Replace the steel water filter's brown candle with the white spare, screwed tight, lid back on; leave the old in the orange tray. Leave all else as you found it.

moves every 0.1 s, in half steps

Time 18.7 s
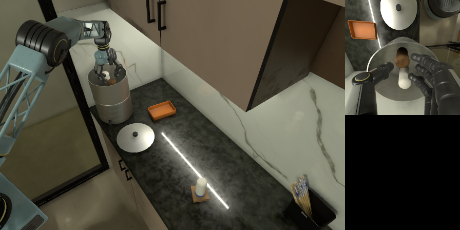C546 R413702521500600500407500463059t500464676i530532677m500546678r470531677e400593413

R501502499500588500500
R500500500500588500500t500496500m500501500r500506500e466492509
R500498497500588500500m500499500
R500498497500590500500m500498500
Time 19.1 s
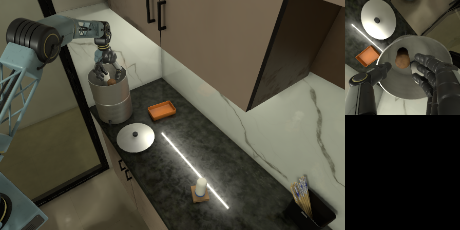C546 R413702521500600500404500529066t500459676i530539678m500548678r470539678e394592414

R501500499500592500500m500497500
R501500499500592500500m500497500
R499500499500590500500m500497500
R499500499500590500500m500497500
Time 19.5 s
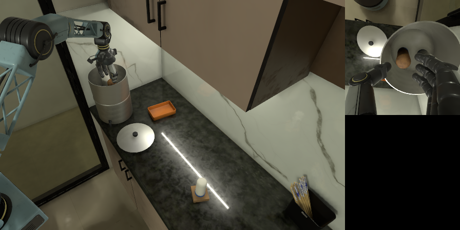C546 R413702520500600500445500584063t500459676i530539678m500545678r470540678e388590416

R499500499500592500500m500496500
R499498499500592500500
R499498499500592500500m500496500
R499500499500592500500
